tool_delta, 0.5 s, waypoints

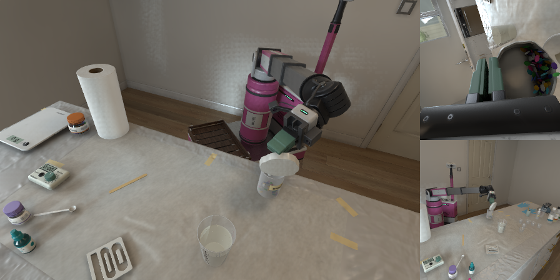R 165 343 393, -75 42 -52, 29 91 31, 3. Camera 521, 2 64 77, 100 -3 0

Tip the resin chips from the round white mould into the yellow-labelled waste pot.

R508504494509500509501
